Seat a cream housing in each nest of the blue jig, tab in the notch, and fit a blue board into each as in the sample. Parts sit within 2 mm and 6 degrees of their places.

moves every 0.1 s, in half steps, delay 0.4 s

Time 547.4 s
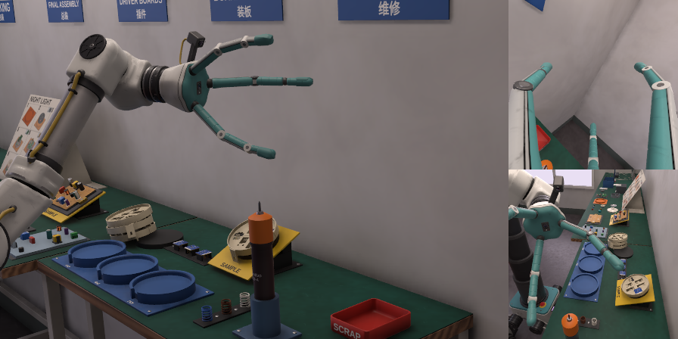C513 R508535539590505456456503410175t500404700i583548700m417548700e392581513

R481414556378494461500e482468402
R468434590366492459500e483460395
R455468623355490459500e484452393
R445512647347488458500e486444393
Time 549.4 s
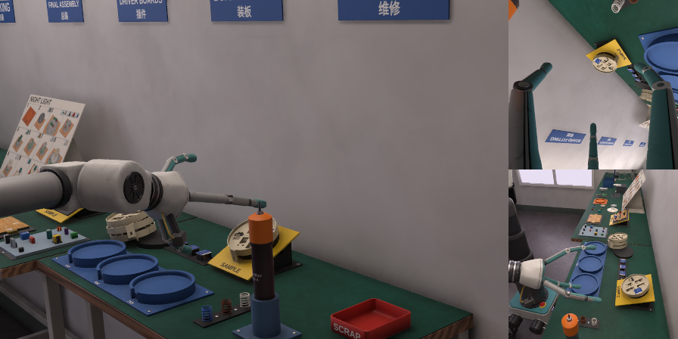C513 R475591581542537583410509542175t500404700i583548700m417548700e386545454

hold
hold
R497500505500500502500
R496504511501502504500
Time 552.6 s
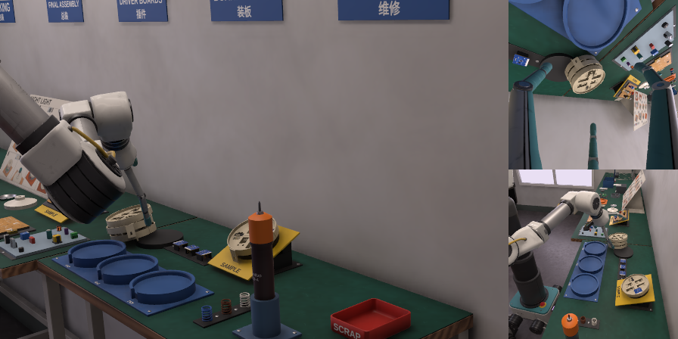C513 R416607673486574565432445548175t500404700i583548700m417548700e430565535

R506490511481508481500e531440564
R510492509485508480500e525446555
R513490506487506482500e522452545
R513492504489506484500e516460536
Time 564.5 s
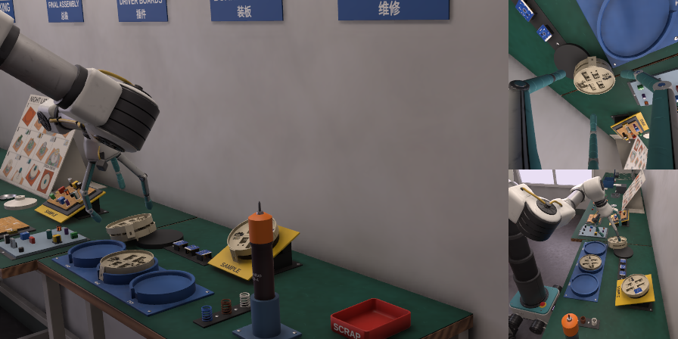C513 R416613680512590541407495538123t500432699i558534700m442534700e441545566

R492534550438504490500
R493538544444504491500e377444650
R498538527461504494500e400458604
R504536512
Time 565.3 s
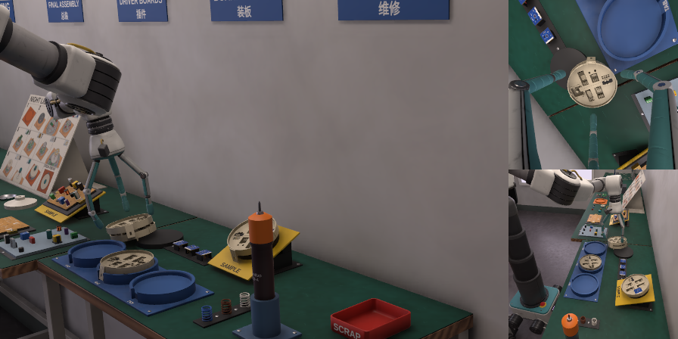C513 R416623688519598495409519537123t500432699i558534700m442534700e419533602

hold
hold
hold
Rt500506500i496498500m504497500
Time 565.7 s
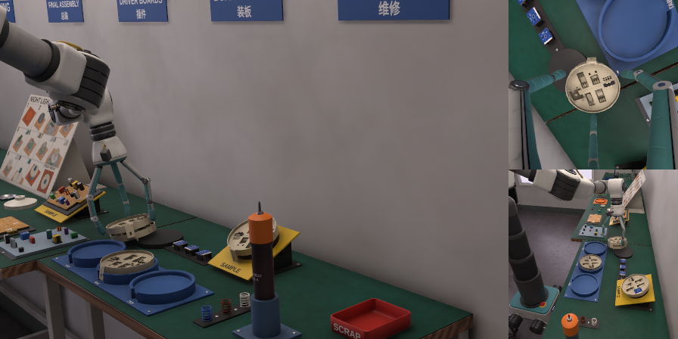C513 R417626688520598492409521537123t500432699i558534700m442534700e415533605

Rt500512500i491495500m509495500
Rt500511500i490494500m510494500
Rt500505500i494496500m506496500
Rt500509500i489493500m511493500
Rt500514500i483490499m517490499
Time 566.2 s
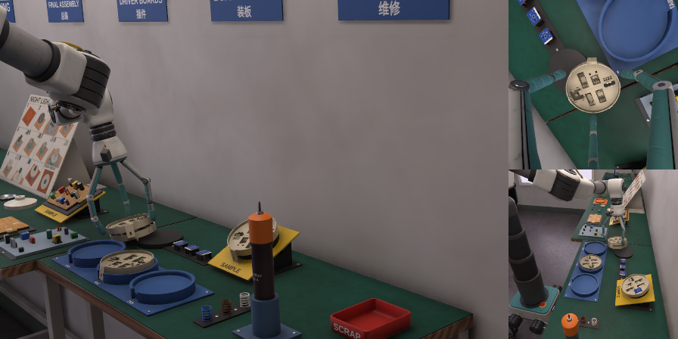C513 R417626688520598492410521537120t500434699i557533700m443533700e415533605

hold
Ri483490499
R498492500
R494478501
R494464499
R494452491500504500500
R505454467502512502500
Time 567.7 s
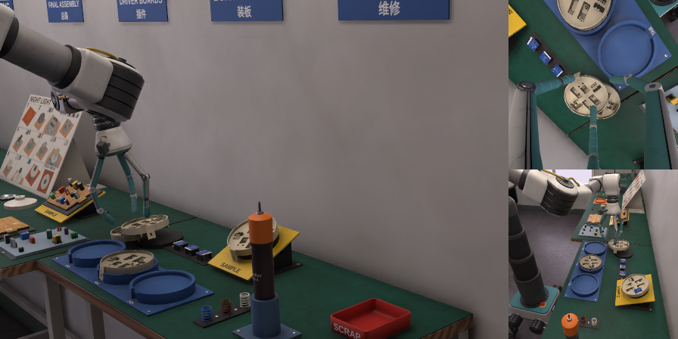C513 R421618673516598494418517555078t500451699i538522699m462522699e433536588

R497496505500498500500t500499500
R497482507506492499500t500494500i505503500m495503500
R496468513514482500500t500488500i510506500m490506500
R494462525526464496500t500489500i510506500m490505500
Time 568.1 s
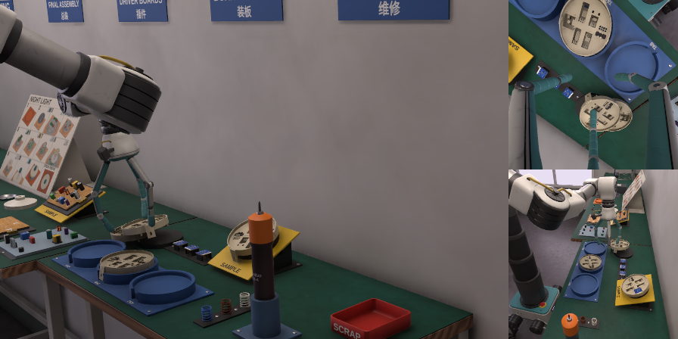C513 R426618659513599495427513567097t500445699i547527700m453528700e441539575

R492468538536450494500
R491478544541440489500
R491486546542440487500
R492496538536448486500
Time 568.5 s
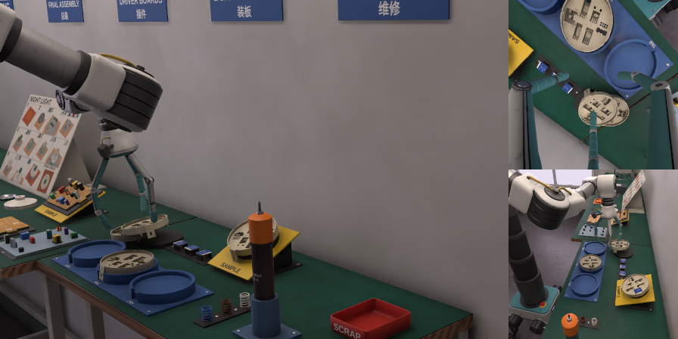C513 R426616660514599499425511565109t500438700i553530700m447531700e442539574

R493502530528462487500
R495504517517478491500
hold
hold
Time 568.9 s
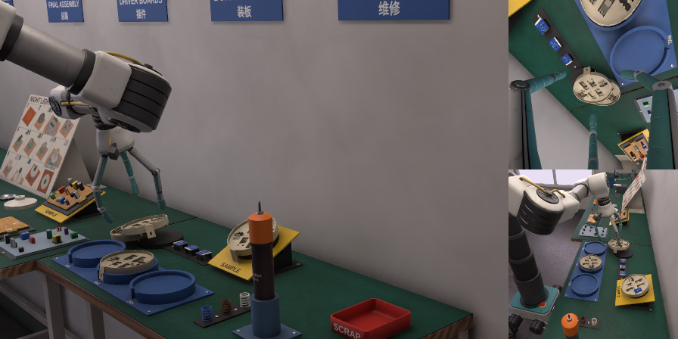C513 R425611669515596525408504540122t500432700i559534700m442533700e447538566

R496498503
hold
R496498503498500500500
R500506510488500500500
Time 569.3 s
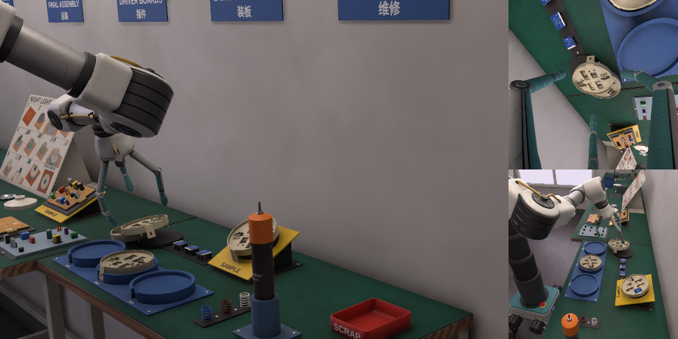C513 R425612674515591539403506524122t500432700i559534700m442533700e448539562

R502514522473502498500
R504524536455504497500
R502532546442504495500
R502536548439504496500
R501540542445504497500
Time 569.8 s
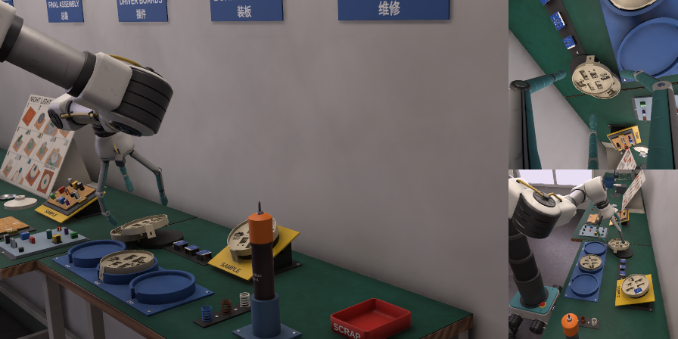C513 R425612674515592536403507523122t500432700i559534700m442533700e448538563

R502540524461504498500
R506538509
R506526499
hold
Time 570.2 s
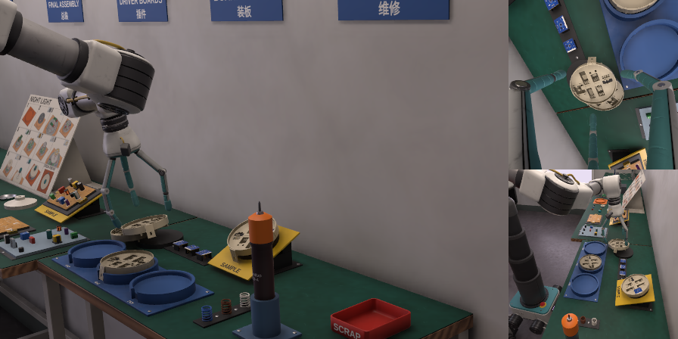C513 R426619680517598505404516522122t500432700i559534700m442533700e438533585

hold
hold
hold
Rt500503500i498499500m502499500
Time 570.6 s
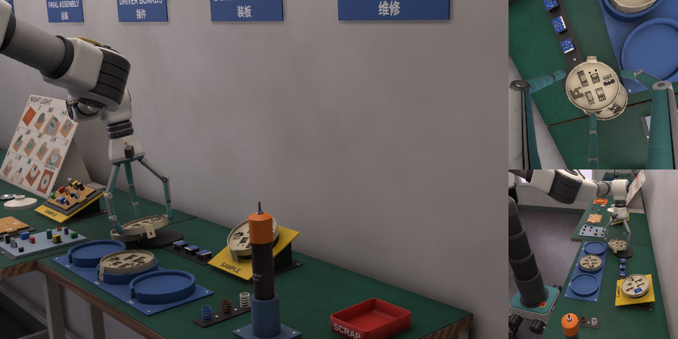C513 R427625681517598492404519521122t500432700i559534700m442533700e426532598

Rt500508500i494496500m507496500
R498498498t500512500i490494500m510495500
Rt500501500i499499500m501499500
Rt500505500i493496500m507496500
Rt500510500i486492500m513492500
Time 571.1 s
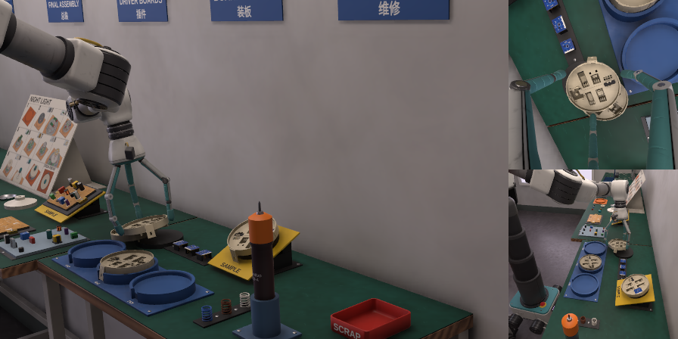C513 R427625681517598492404519521121t500433700i558534700m442533700e426532598

Rt500514499i483490499m517491499
Rm516491499
R498496500
R496486501t500511500
R494472501
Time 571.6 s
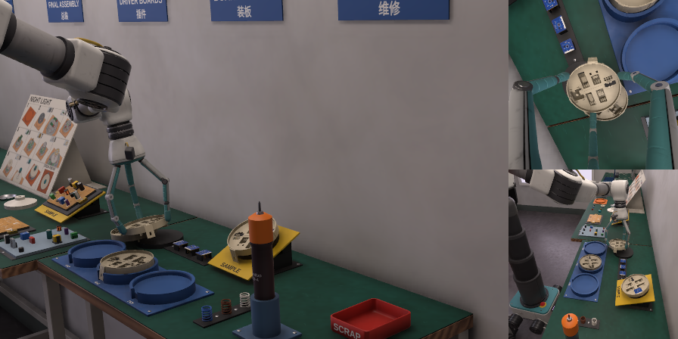C513 R427625681517598492404519521104t500442699i552530700m449529700e426532598

R493458497500502500500
R494454489500506500500
R505462455504520501500
R517476418509536503500e574510421
R531490383511550502500e589522386
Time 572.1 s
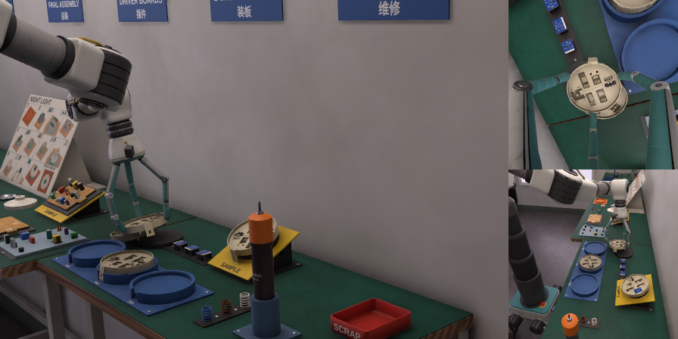C513 R427624681517598492404519521104t500442699i552530700m449529700e427531598

R535496370511556504500
R536500364511558504500
R534500365509558507500
R536500364509558507500
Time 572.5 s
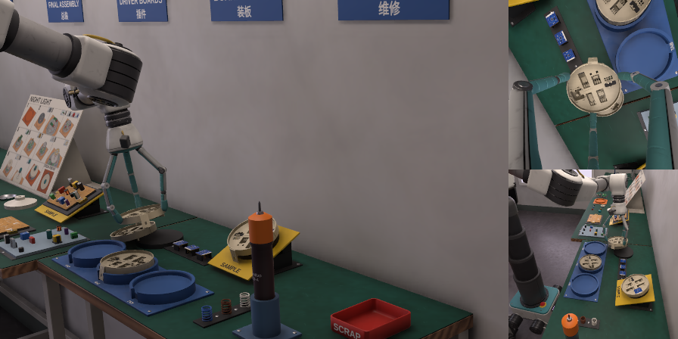C513 R427618677517598493406518527104t500442699i552530700m449529700e434531591

R535500367507560507500
R535502367507560507500
R535500369507558505500e523506354
R535502367505558507500
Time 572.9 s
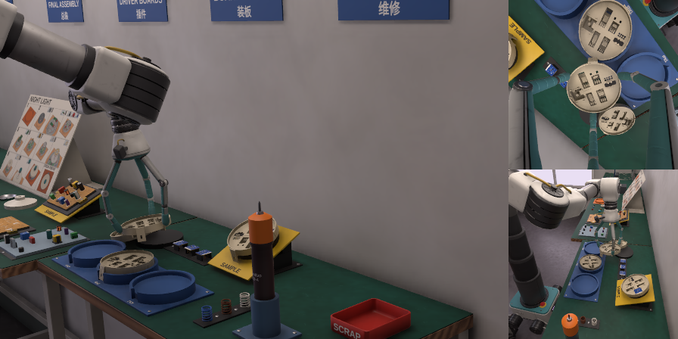C513 R433617653512599495422512561104t500442699i552530700m449529700e448536568

R535502367505558507500
R535502369503558508500
R532506377503554508500
R523518409501540506500
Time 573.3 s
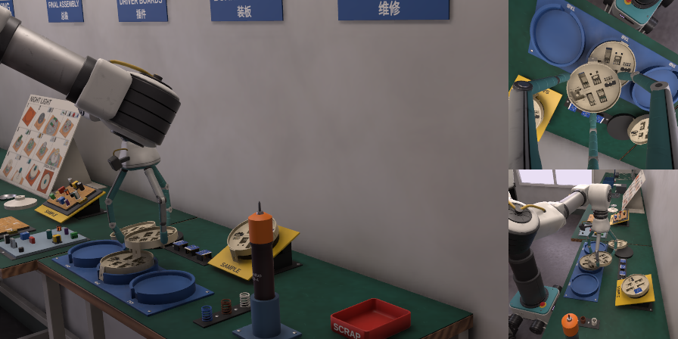C513 R439618630506600498447505585104t500442699i552530700m449529700e453540542

R513530445500524502500
R505526479500510500500
hold
R498502500
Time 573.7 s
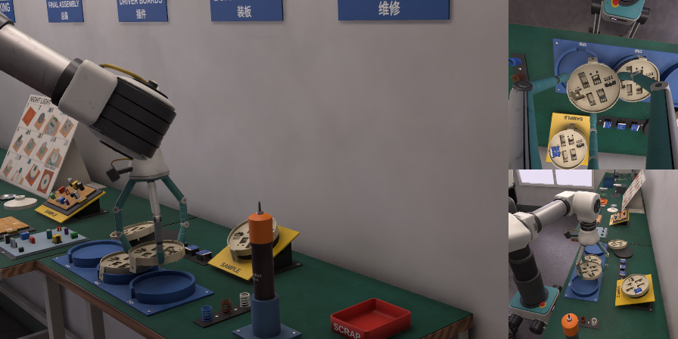C513 R445619607502600500479501598104t500442699i552530700m449529700e453538517

hold
hold
R498506500
R500516500
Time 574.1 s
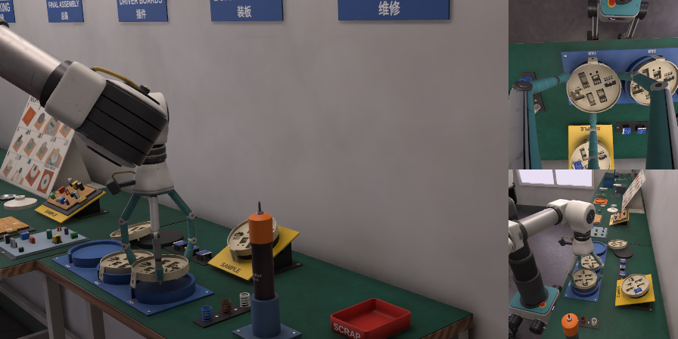C513 R447623600500600500490500599104t500442699i552530700m449529700e451539510

R500522500m516492499
R500522500
R498520500
R496520501502500500500
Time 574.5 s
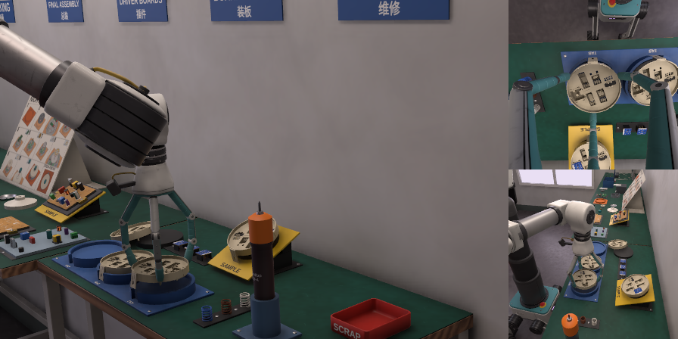C513 R447624600500600500489500599104t500442699i552530700m449529700e451539510

hold
hold
R498500500500500500500
R498500500
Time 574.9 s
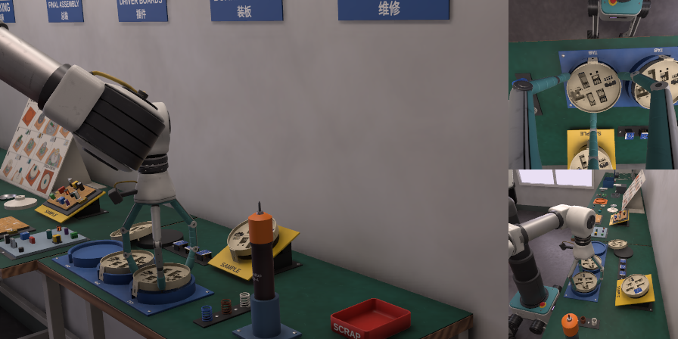C513 R448627600500600500489500599104t500442699i552530700m450529700e450540510

hold
Rt500509500i487493500m512494500
Rt500503500i496498500m504498500
Rt500499500i501500500m499500500
Rt500499500i501500500m499501500
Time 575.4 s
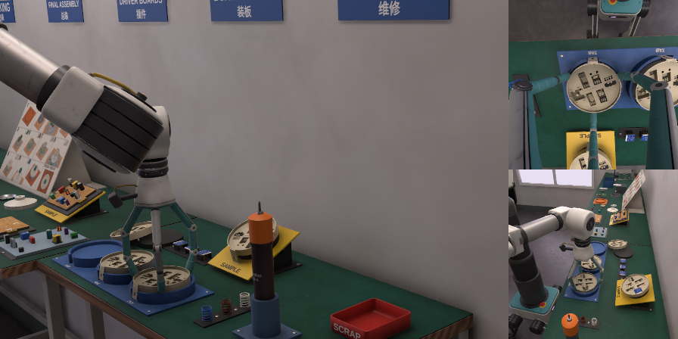C513 R447629600500600501490500599104t500442699i552530700m450529700e450541510

Rt500498500i501501500m499501500
Rt500498500i502501500m498501500
Rt500494500i505503500m495503500
Rt500492500i506503500m492504500
Ri503502500m494503500
Rm498501500
R498494500
R498472500
R497446505
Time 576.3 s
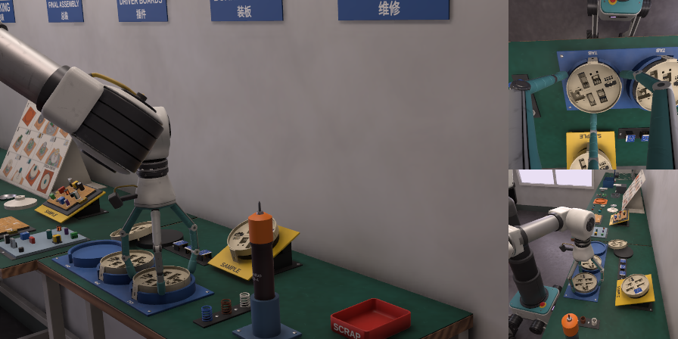C513 R447629600500600500490500599119t500434699i558533700m443533700e450541510

R489424522504506499500e517476505
R479420546506514499500
R465440581512526498500
R452466611516534497500
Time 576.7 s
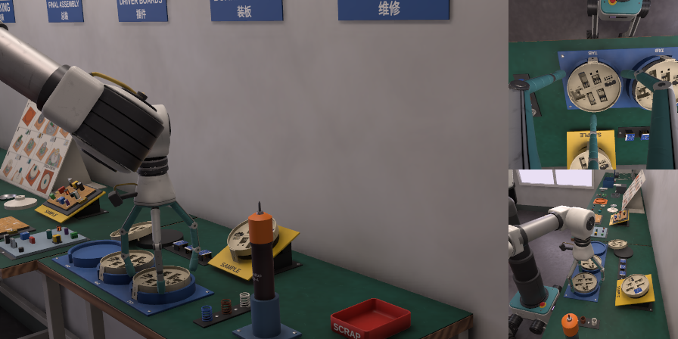C513 R447628600500600500490500599123t500432699i559534700m441534700e450541509

R444488629520540497500
R443496635522540496500
R441498635524540498500
R443500635524540500500e462548587
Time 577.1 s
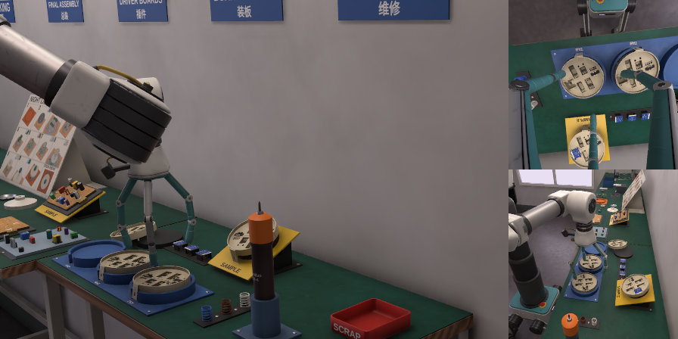C513 R445616607501600504496496600123t500432699i559534700m441534700e452538513

R441500635525542502500
R443502633525540502500
R444504629525538504500
R446508625525536504500
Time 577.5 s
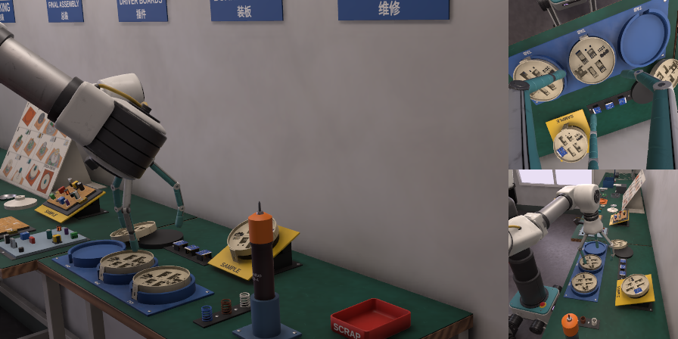C513 R435615633505598517522483596123t500432699i559534700m441534700e448548529

R449510620525534504500
R452512613523532504500e441530571
R459510594519528505500e451522557
R467508572515522504500e460514543
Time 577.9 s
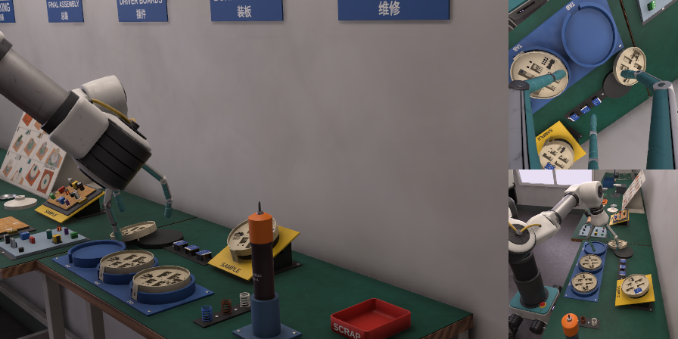C513 R427616656509595528545471585123t500432699i559534700m441534700e440556546

R481504542511512502500
R489502520
R497500505
hold
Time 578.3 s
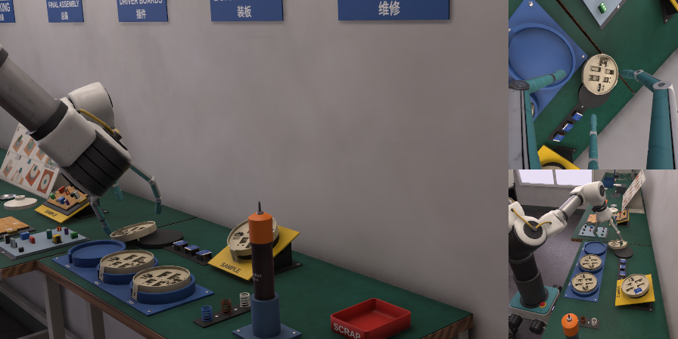C513 R419617676512592538560463571123t500432699i559534700m441534700e429561559

R498498498500500500500
R498500500498500500500
R498506511488502498500
R498512523473502496500
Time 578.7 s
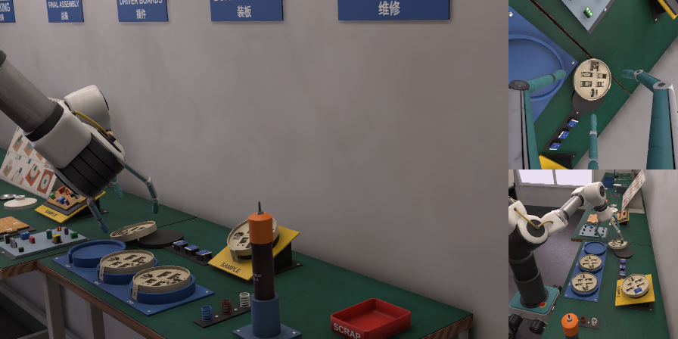C513 R418618680513591541563461567123t500432699i559534700m441534700e426562562

R496522539454504493500
R496530547442506491500
R494534548440506490500
R493536542444506491500e411410659
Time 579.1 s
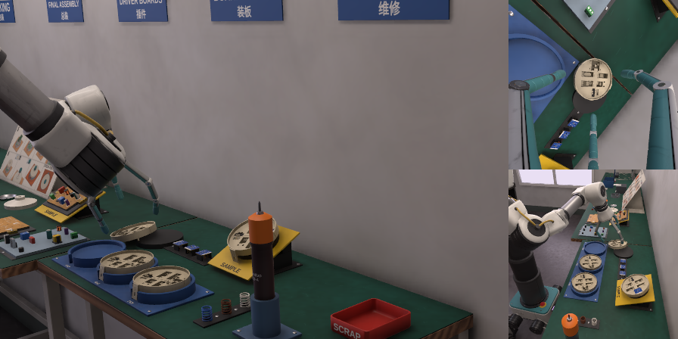C513 R418619680513592537563463568123t500432699i559534700m441534700e426562563

R498536525461504494500e432424617
R508536511479502495500e456450566
R510528498e484482523
hold
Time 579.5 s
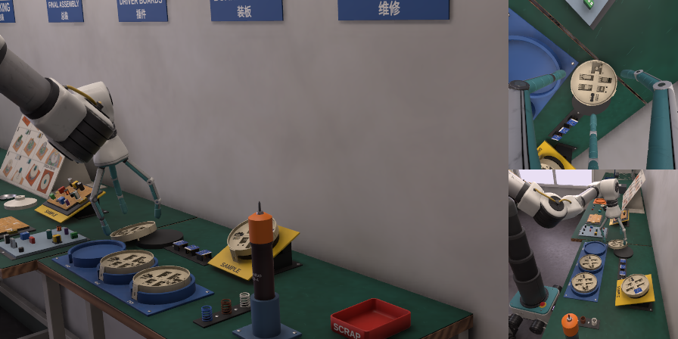C513 R418625686518598506564484575123t500432699i559534700m441534700e417553587

hold
hold
hold
hold
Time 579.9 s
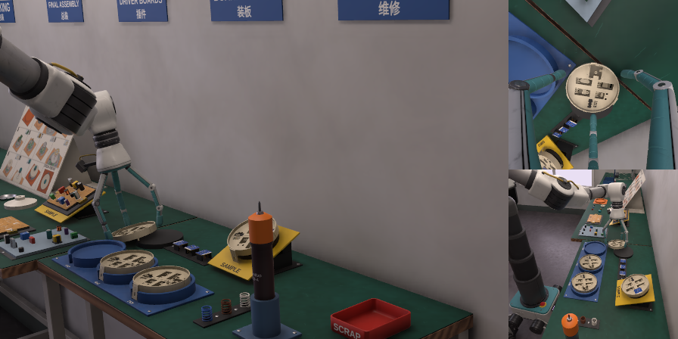C513 R419631687520598492565493576123t500432699i559534700m441534700e408543602

hold
hold
R500498498
hold
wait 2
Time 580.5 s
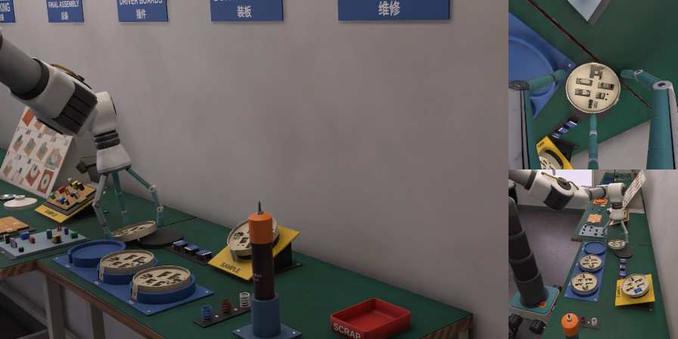C513 R419631687520598493565493576123t500432699i559534700m441534700e408543602

Rt500503500i499499500m501499500
Rt500508500i494496500m506496500
Rt500513500i490494500m510494500
Rt500506500i491495500m510494500
Rt500505500i496498500m504498500
Rt500505500i495497500m505497500
